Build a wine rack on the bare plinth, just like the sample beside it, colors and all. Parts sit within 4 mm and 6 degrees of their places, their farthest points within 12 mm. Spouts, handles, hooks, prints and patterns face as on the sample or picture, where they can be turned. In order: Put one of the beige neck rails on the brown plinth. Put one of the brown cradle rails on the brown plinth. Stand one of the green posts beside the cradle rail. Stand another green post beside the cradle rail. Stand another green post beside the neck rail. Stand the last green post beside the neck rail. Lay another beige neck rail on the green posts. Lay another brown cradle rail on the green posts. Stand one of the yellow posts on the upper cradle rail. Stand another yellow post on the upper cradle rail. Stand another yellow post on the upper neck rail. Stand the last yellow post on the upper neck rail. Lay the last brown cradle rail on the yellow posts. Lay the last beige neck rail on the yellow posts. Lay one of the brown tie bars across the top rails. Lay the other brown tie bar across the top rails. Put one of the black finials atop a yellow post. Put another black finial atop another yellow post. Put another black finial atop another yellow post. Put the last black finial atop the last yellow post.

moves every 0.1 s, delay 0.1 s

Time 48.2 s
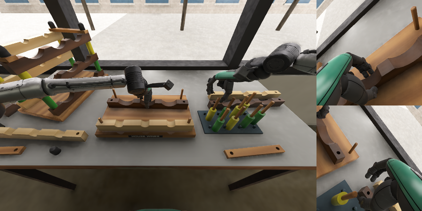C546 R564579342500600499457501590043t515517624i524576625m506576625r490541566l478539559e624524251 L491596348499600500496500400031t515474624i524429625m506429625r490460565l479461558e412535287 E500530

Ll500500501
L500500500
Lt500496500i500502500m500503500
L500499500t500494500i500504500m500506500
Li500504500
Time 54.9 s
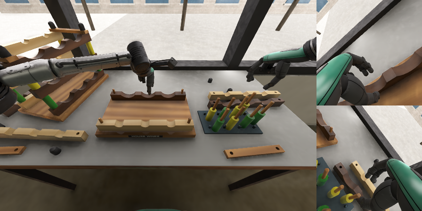C545 R602566341499600499457500590043t515517624i524576625m506576625r490541566l478539559e629528239 L497578359499600503494503400044t515483625i524424625m507424625r490460562l479461556e420528291 E500530

R509540501 L550477469503510500500r500500502l500500502
R501531500 L554486467503510500500r500500502l500500502
R499519500 L554489466503510499500t500499500r500500502
R499508500 L554490465504510499500r500500502e530492506
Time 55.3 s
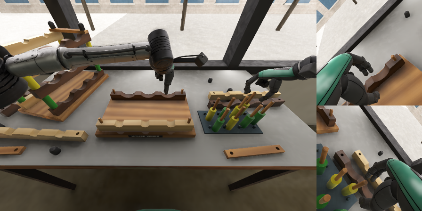C546 R604578341500600499457500590043t515517624i524576625m506576625r490541566l478539559e629530238 L516571347500600508482507402044t515483625i524424625m507424625r490460564l478461559e427525292 E500530

L554491465504510499500
L554490466504510499500
L554491466503510499500
L554491466503508499500e541493500
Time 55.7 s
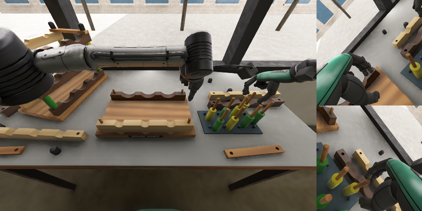C545 R604579341500600499457500591043t515517624i524576625m506576625r490541566l478539559e629530238 L538568334503599513468513406044t515483625i524424625m507424625r490460566l478461559e440523295 E500530

L553492467502507499500e543494498
L548494470502506499500e539496496
L540498474502506498500e532500496
L527501483502505498500e522499496
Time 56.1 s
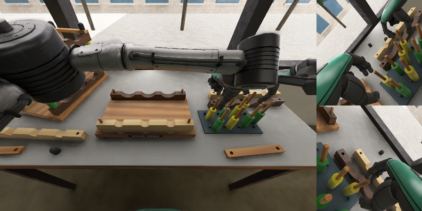C546 R604579341500600499458500591043t515517624i524576625m506576625r490541566l478539559e629530238 L558565320505599516459516410044t515482625i524424625m507424625r490460566l478461559e457521294 E500530

L515505490501504499500
L506503496
hold
hold
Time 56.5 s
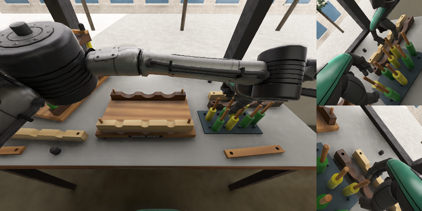C545 R604579341500600499457500591043t515517624i524576625m506576625r490541566l478539559e629530238 L564566317507598517456518412044t515482625i524424625m507424625r490460566l478461559e464521293 E500530

L499504500t500497500i500502501m499502501
L499510500t500495500i500504501m499504501
L500516500t500499500i500501500m500502500
L500520501t500492499i499504499m500504499r500500499e501515502
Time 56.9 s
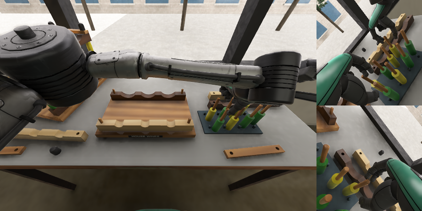C545 R604579341500600499457500591043t515517624i524576625m506576625r490541566l478539559e629530238 L564569317507598517456518412038t515479625i524427626m506426626r490460566l478461559e463522293 E500530

L500523500t500498500i500502500m500502500r499500500e500523503
L499523500t500495499i500504499m500503499e500523502
L499523500t500502500i501500500m500500501r500500501e499523502
L500522500m500499500l501500501e501525500
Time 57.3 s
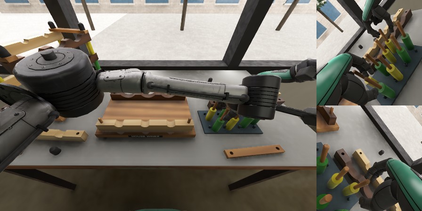C545 R604579341500600499458500591043t515517624i524576625m506576625r490541566l478539559e629530238 L564578317507598517456518412030t515475624i524430625m506429625r490460566l478461559e463530294 E500530

L500524500i500499500m500499500e500530500
L500521500e500527498
L499519500e499520499
L500513500
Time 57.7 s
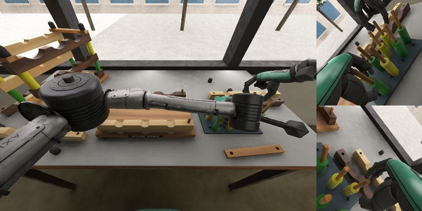C545 R604580341500600499458500591043t515517624i524576625m506576625r490541566l478539559e629530238 L564587317507598516455518412034t515477624i524429625m506428625r490460566l479461560e463540294 E500530

L500507500
hold
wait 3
L500500500t500495500i500504500m500504500
hold
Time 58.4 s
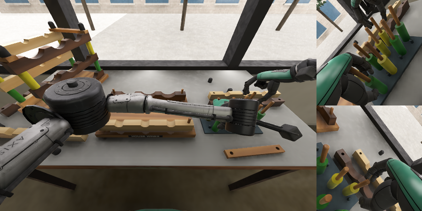C546 R604579341500600499457500591043t515517624i524576625m506576625r490541566l478539559e629530238 L564590317507598517455518412034t515477624i524429625m506428625r490460567l479461560e463543293 E500530

Lm500504500
Lt500496500i500504500m500504500
Lm500504500
Lt500496500i500504500m500505500
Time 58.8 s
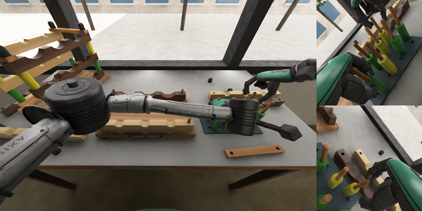C546 R604579341500600499457500591043t515517624i524576625m506576625r490541566l478539559e629530238 L564590317507598517455518412024t515472624i524434625m506433625r490460567l479461560e463543293 E500530

Lt500498500i499500500m500501500
Lt500492497i499502499m500503498r500500498l500500498
Lt501486495i499505498m500505497r500500497l500500497
Lt501485495i499507498m500507497r500500497
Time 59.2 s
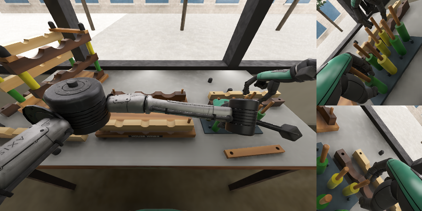C546 R604579341500600499457500591043t515517624i524576625m506576625r490541566l478539559e629530238 L564590317507598517455518412022t515471624i523435625m506435625r490460566l479461559e463543293 E500530

Lt501486496r500500497l501500497
Lr500500497
Lr500500497l501499498
Lr500500497l500500498
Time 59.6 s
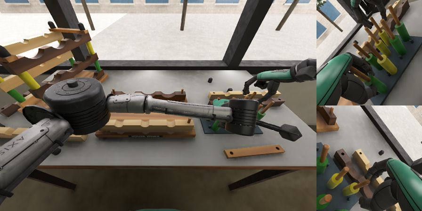C546 R604579341500600499457500591043t515517624i524576625m506576625r490541566l478539559e629530238 L564590317507598517455518412020t515470624i523435625m506435625r490460562l479461556e463543293 E500530

L500496500
L500490500r500499497l500500498
L499479499
L499466499
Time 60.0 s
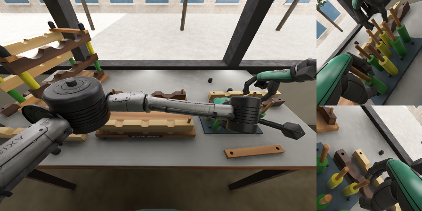C546 R604579341500600499457500591043t515517624i524576625m506576625r490541566l478539559e629530238 L564586317507598517456518412020t515470624i523435625m506435625r491460558l479460553e463541294 E500530

L494455502r499499499l500499499e494477502
L483450506e484469504
L467458512e468475505
L451477518r500499499l500499499e453490505
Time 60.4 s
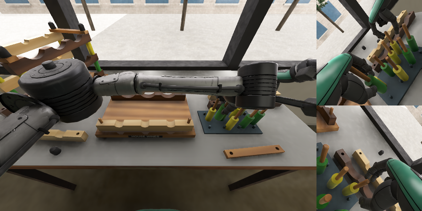C545 R604579341500600499457500591043t515517624i524576625m506576625r490541566l478539559e629530238 L560569319507598517456518412020t515470624i523435625m506435625r490459557l479459552e460534295 E500530

L441491523e442500501
L438498524e439504497
L438498523e441503492
L438500522e443505488
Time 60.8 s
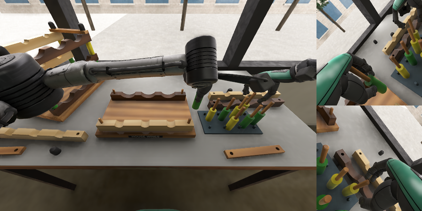C546 R604579342500600500457500591043t515517624i524576625m506576625r490541566l478539559e629530238 L537566328507598517456518412020t515470624i523435625m506435625r490458556l478458551e439532295 E500530

L439498523500499500500e445504483
L439498523e448503479
L439498523e451503476
R500500499 L439499523e455503474
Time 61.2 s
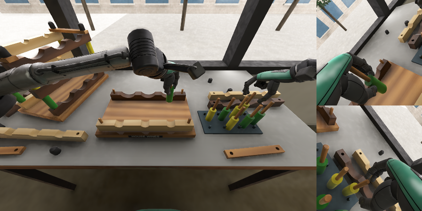C545 R604579342500600500457500591043t515517624i524576625m506576625r490541566l478539559e629530238 L509565339508598517456518412020t515470624i523435625m506435625r490458556l478458551e411534287 E500530

L439498524e460502473
L439497524e464502472
L439498523e468502472
L438499523e474501474
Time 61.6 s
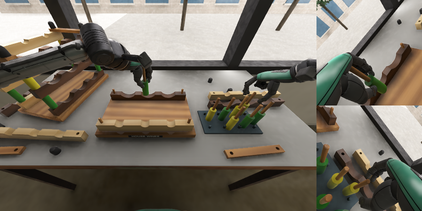C546 R604579341500600499457500591043t515517624i524576625m506576625r490541566l478539559e629530238 L484565349507598516456518412020t515470624i523435625m506435625r490458556l478458551e396535276 E500530

L438498524e478501476
L439497524e482500479
L443500522
L449502519
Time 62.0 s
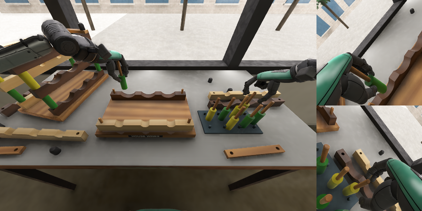C546 R604579341500600499458500591043t515517624i524576625m506576625r490541566l478539559e629530238 L459564358507598516456518412020t515470624i523435625m506435625r490458556l478458551e388535267 E500530

L462504514
L478508508
L491508503
L498505501
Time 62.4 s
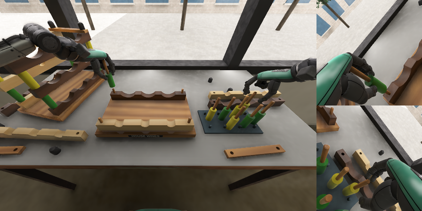C546 R604579341500600500458500591043t515517624i524576625m506576625r490541566l478539559e629530238 L448566362508598516456518412020t515470624i523435625m506435625r490458556l478458551e387536264 E500530

Lt502487497r500499499
hold
hold
L500502499499500500500
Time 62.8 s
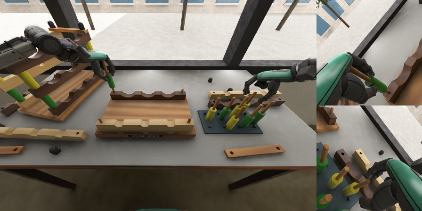C546 R604579341500600499457500591043t515517624i524576625m506576625r490541566l478539559e629530238 L448567363507598516456518412020t515470624i523435625m506435625r490457556l478458551e386536264 E500530

L500504499498500499500
L500506500498500499500
L500506500
L500507500
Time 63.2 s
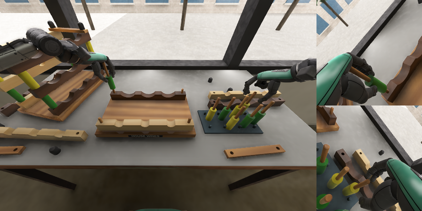C546 R604579341500600499457500591043t515517624i524576625m506576625r490541566l478539559e629530238 L448569362508599514456516411020t515470624i523435625m506435625r490457556l478458551e387537264 E500530

L500506500
L500504500
hold
hold
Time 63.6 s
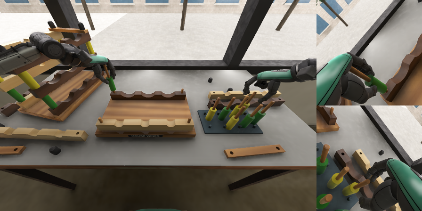C546 R604579341500600500457500591043t515517624i524576625m506576625r490541566l478539559e629530238 L448571362508599514456516412020t515470624i523435625m506435625r490457556l478458551e387537264 E500530

hold
L500505500
L500511500
L499517500500500499500
L499521501
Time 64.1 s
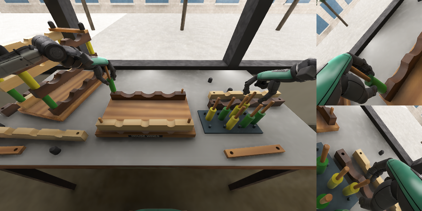C546 R604579341500600500457500591043t515517624i524576625m506576625r490541566l478539559e629530238 L448573362508599514456516412020t515470624i523435625m506435625r490457556l478458551e387538264 E500530

L499522501
L499522501499500500500
L499523500e500502499
L499527500498500501500
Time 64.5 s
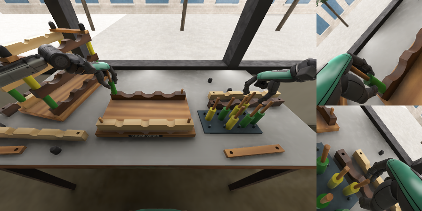C545 R604579342500600500457500591043t515517624i524576625m506576625r490541566l478539559e629531239 L448578364510598515457518412020t516470624i523436625m506436624r490457556l478458551e386540264 E500530

L499527500
hold
hold
hold
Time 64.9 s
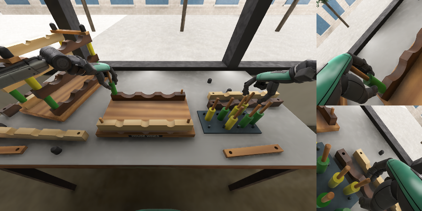C545 R604580342499600500457500591043t515517624i524576625m506576625r490541566l478539559e629531239 L448578364509598516457518412020t516470624i523436625m506436624r490457556l478458551e386540265 E500530

L499514500498500501500t500489497i500504499m500504499
L500502500500500500500t500496499i500502500m500501500
L500500500t500501500i499500500m500500499
L500499500t500501500i500499500m500499500
L500495499t500501500i500498500m500498500
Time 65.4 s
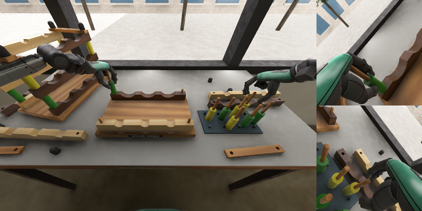C546 R604579341500600499457500591043t515517624i524576625m506576625r490541566l478539559e629530238 L448577362509598515457518412022t516472624i523435625m506435625r490457556l478458551e386539263 E500530

L500488500t500502500i500497500m500498500
L500473500t500506500i500494500m500494500r500501501l500501501
L500461500t499508500i500493500m500492500r500503503
L500454500r500502506l501502505
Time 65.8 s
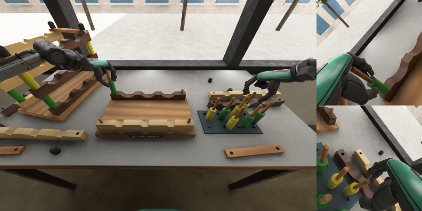C546 R604579341500600500458500591043t515517624i524576625m506576625r490541566l478539559e629530238 L448573363509598516457518412028t516475624i523431625m506432625r490458556l478459551e386538263 E500530

L500457499r500501504l501501504
L500467500i500499500r500500503l501502504e503488504
L500479500r500499504l500500504
L499490500m500500501
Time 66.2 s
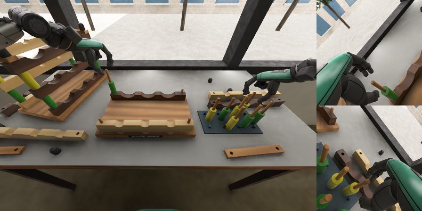C545 R604579341500600500457500591043t515517624i524576625m506576625r490541566l478539559e629530238 L448556363510598516457518412040t515481624i523426625m506425625r490460561l479461556e387534265 E500530

Lr500500502l500500502
Lr500500502l500500501
hold
R500499500t500501500 Lr500500501
R500494500t500505499i500498500m500498500
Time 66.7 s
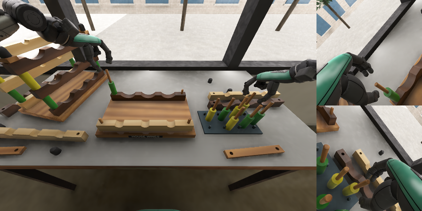C545 R604580341500600499457500591043t515517624i524576625m506576625r490541566l478539559e629530238 L448554363510598516457518412041t515481624i523426625m506425626r490459566l478461559e387533265 E500530

R500488500500499500500t500501500i500499500m500499500
R500477499502493501500t500504500i500498500m500499500
R500468498503486502500t500499500i500500501
R502464494505478503500t500499500i500501500
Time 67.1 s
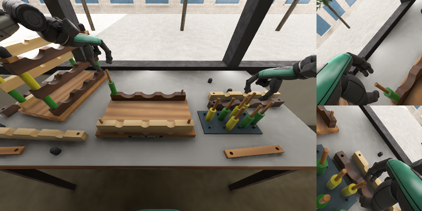C545 R604575342499600500454499589039t515520624i524574625m506574625r490541566l478539559e629530238 L448554363510598516457518412041t515481624i523426625m506425626r490459566l478461559e387533265 E500530

R504467490506474504500i500501500
R507478481506472506500
R510491474505472506500
R512503469503475505500
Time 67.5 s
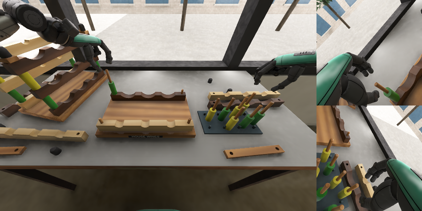C545 R605562338493599507428490569040t515519624i524575625m506574625r490541566l478539559e629529238 L448554363510598516457518412041t515481624i523426625m506425626r490459566l478461559e388533265 E500530

R511510469502480504500
R508512477501487503500
R504511488500494502500
R501507496499498501500
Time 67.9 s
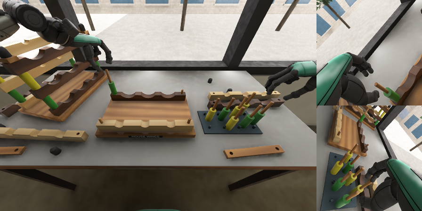C545 R609564327484598509412482545040t515519624i524575625m506574625r490541566l478539559e630532233 L448554363510598516457518412041t515481624i523426625m506425626r490459566l478461559e387533266 E500530

hold
hold
hold
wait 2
R500500500
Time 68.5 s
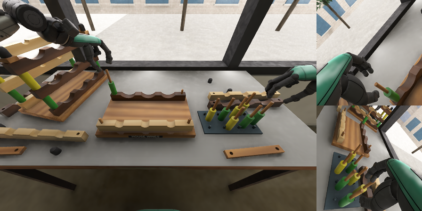C545 R609566325483598507412482543040t515519624i524575625m506574625r490541566l478539559e630532233 L448554363509598516457518412041t515481624i523426625m506425626r490459566l478461559e387533265 E500530

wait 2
R499505500501500500500t500501500i500499500
R499510500t500507499i500496499m500497499
R500517500t500502500i500498500m500499500
R501521500t500504500i500498500m500498500
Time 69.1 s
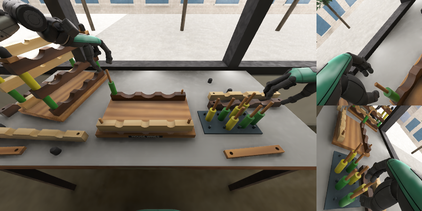C545 R609570326483598508412482543034t515523624i524572625m506573624r490541566l478539559e630532232 L448554363510598516457518412041t515481624i523426625m506425626r490459566l478461559e387533266 E500530

R501523500t501511498i499494499m500495499r500500498l501500498
R500523500t500499500i500499500m501500500r500499500l501500500
R500523500m500500501
R500523500l500500501
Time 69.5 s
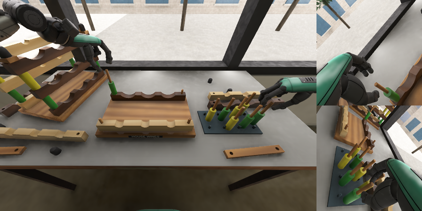C545 R609578326483598508412481543029t515527623i523570625m506571624r490540565l479539559e630533232 L448554363509598516457518412041t515481624i523426625m506425626r490459566l478461559e387533265 E500530

R500523500r500500501
R500522500
R500519500
R500513500
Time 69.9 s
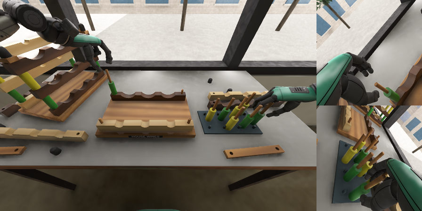C545 R609589326483598508412481543034t515522624i524571625m506571625r490540566l479539559e630534233 L448554363509598516457518412041t515481624i523426625m506425626r490459566l478461559e387533265 E500530

R499507500
hold
hold
hold
Rt500502500i500498500m500497500
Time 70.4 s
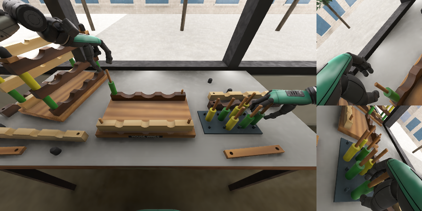C545 R609590326483598508412481543034t515522624i524571625m506571625r490540566l479539559e630535233 L448554363510598516457518412041t515481624i523426625m506425626r490459566l478461559e387533266 E500530

Rt500504500i500496500m500495500
Ri500495500m500495500
Rt500504500i500495500m500495500
Ri500495500m500495500
Rt500503500i500495500m500495500
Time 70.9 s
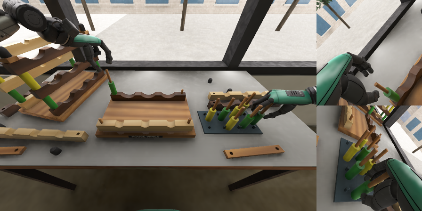C545 R609590326483598508412481543025t515526624i524566625m506565625r490540566l479539559e630535233 L448554363509598516457518412041t515481624i523426625m506425626r490459566l478461559e387533266 E500530

Rt500499500i500498500m501497500
Rt500505499m500498499r500500499
Rt501512497i499496498m500496497r500500497l500500498
Rt502517496i499494498m500494497l501500497
